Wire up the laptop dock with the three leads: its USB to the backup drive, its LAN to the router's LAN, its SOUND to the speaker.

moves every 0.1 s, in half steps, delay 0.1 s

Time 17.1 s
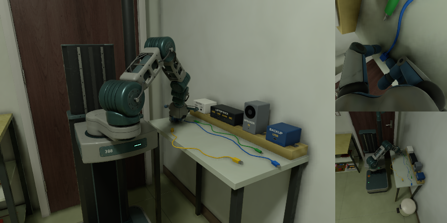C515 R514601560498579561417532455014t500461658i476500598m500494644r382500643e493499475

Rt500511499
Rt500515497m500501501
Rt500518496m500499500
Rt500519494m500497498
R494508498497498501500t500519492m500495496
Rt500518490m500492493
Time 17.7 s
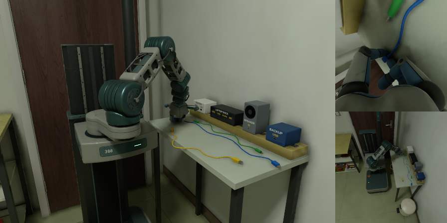C515 R514600560499578562417534456009t500469659i476500598m500498647r382500643e493499474

Rt500516490m500489491
Rt500515490m500487490
R497506497m500488491
Rm500489493
R499502497
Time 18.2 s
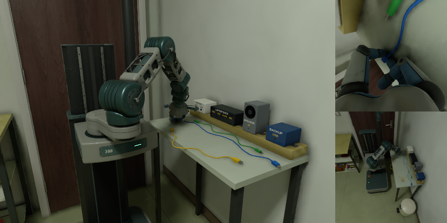C515 R514601560498579561417533455009t500468656i476500598m500496645r382500643e493499475

R499500497
R498496499
R498492499
R500484500
R501476498
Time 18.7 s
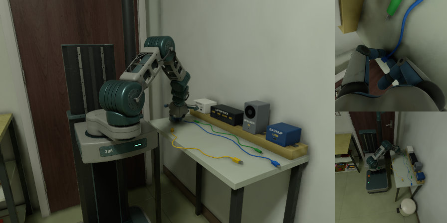C515 R514599560498579561417533454009t500469656i476500598m500497647r382500643e492498474

R503468497
R503464497
R503468497
R503476497
R503486499
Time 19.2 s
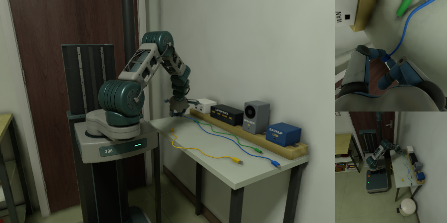C515 R514591559498579561417533454010t500469655i476500598m500498647r382500643e491494471

hold
hold
hold
R503500497500506500500
R506500494499514502500
R514498490499522502500
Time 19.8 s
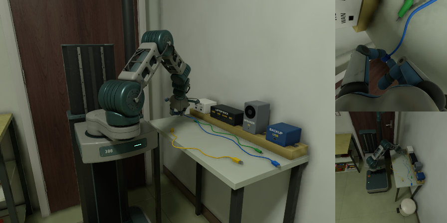C515 R515591559498579561416532456010t500469655i476500598m500498647r382500643e490494470

R518496489499530502500
R521496488499536502500
R521496486499538504500
R522496484501538504500
R524496485501538503500
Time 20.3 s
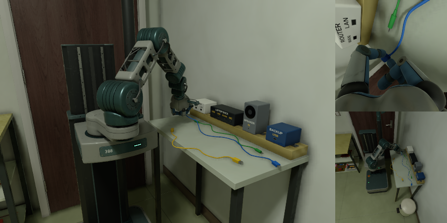C515 R521590555514580559406529483010t500469655i476500598m500498647r382500643e485491469

R522498484499538502500
R522498484499538504500
R522496484501540504500
R522496484501540503500
R520496483501538503500
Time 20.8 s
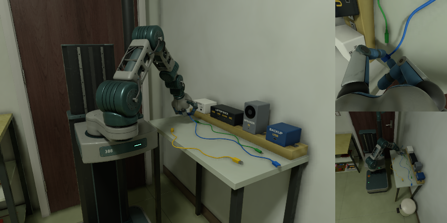C515 R527589551531580551405526518010t500469655i476500598m500498647r382500643e481489470

R520498483501538503500
R520496483501538503500e493496515
R518496483501538503500
R521496481501538503500
R521498481502538501500
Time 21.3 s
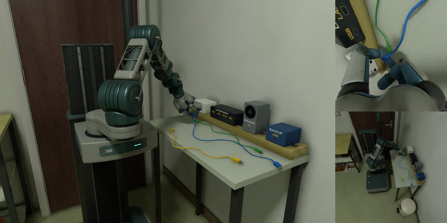C515 R532588546544581540415523547010t500469655i476500598m500498647r382500643e479489472

R521498481502538501500e501498521
R520496483504538501500
R522496484503540503500
R522496484501540503500
R525496487502538501500
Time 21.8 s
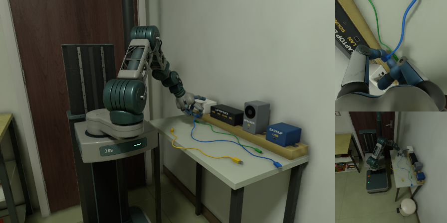C515 R538588541553581525436519574010t500469655i476500598m500498647r382500643e479490476

R528498490502538501500
R533498496502534501500
R534498505503530499500
R530500505503520499500
R522500505502512501500
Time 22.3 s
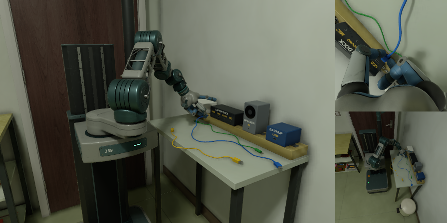C515 R547587539558581508465517592010t500469655i476500598m500498647r382500643e483494485

R510498503500504500500
hold
hold
hold
R506500502
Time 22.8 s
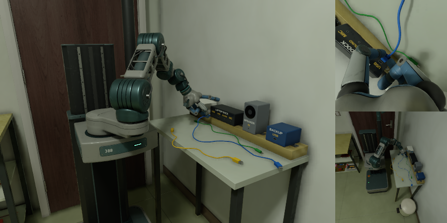C515 R549587540559581506467517593010t500469655i476500598m500498647r382500643e484495485

R509500505
R515500507502500501500
R518500508
R517500507
R512500508
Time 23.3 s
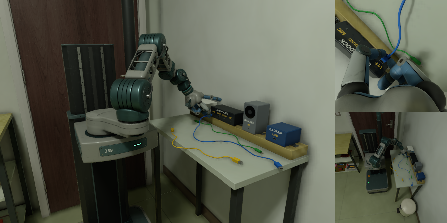C515 R552587541558581507467516593010t500469655i476500598m500498647r382500643e486496487

R511498506
R509498505
hold
hold
Rt500507502m500496497
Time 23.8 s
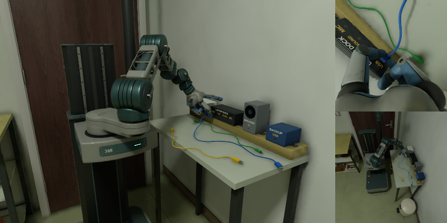C515 R554587542558581506468516593010t500469655i476500598m500497647r382500643e487497487

Rt500511503m500493495
R506500502500498500500m500491493
Rt500511500m500489491
Rt500510499m500487490
Rt500511500
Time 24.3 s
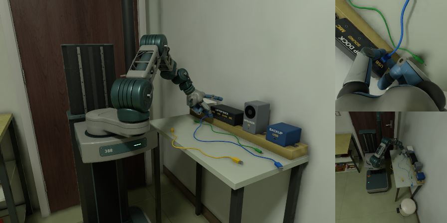C515 R554587542558581506467516593008t500469661i476500598m500497646r382500643e487496487

Rm500488491
hold
hold
hold
Rt500521491m500502501
Rt500526489
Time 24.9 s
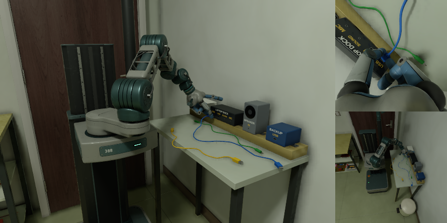C515 R554587542558581506467516593006t500468665i476500598m500494645r382500643e487497488

Rt500530487m500502500
Rt500532485m500497498
Rt500531484m500490495
R503500505t500531484m500490496
hold
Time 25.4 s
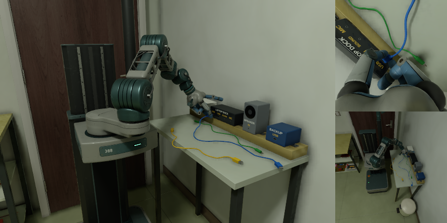C515 R554587542558581506468516593008t500476662i476500598m500503649r382500643e487497487

hold
hold
R505498504
R506496502
R508496501
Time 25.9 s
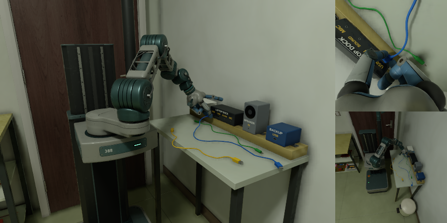C515 R554587542558581506467516593009t500477662i476500598m500505651r382500643e487496487

R511494499
R511494499
R511494499
R511496499
hold
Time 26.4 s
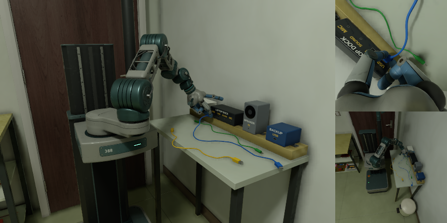C515 R554586541558581506467516593009t500478661i476500598m500506651r382500643e487496486

R510498501
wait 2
R512498502
R515496501
R516496501
R520498502
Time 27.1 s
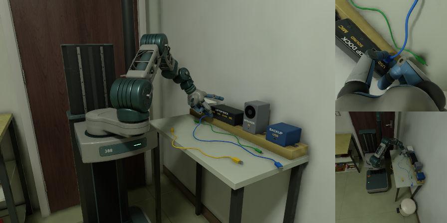C515 R555586541558582506467516593009t500478661i476500598m500507652r382500643e487496486

R522498505
hold
R519498506
hold
hold
R520496504
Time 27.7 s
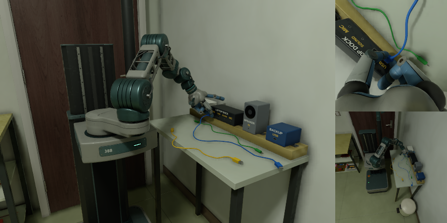C515 R556586541557582506467516593009t500479661i476500598m500507652r382500643e488496487

hold
R522496505
R523496505
hold
hold
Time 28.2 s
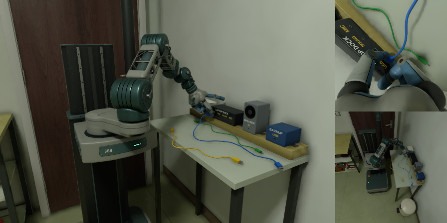C515 R556585541557582506467516593009t500479660i476500598m500508653r382500643e488496487

hold
hold
R511498504
R506498502
R497498501
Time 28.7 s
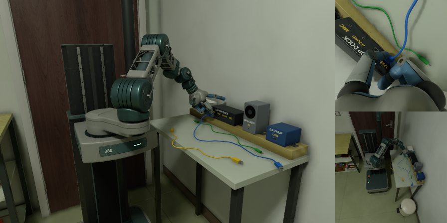C515 R557586541557582506467516593009t500480660i476500598m500508653r382500643e488496487

R490500499
R485500499
R484500499
R484500499
R484500499
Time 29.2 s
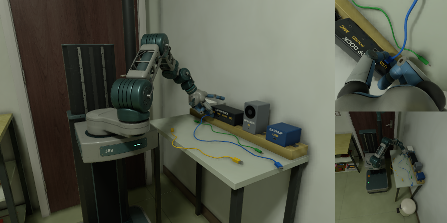C515 R556586541559581507467515593010t500480660i476500598m500509654r382500643e487496486

hold
hold
Rt500487499m500508500
Rt500489497
Rt500489497m500508500
Rt500487497m500508500
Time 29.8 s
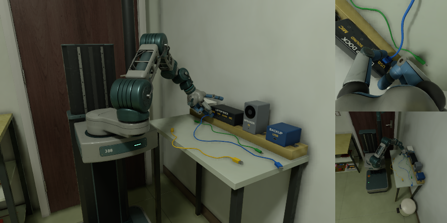C515 R554585541558581507467516593024t500472658i476500598m500515654r382500643e487495486

Rt500481500m500503502
Rm500500503
Rt500491501m500498502
Rm500499502
Rm500499501
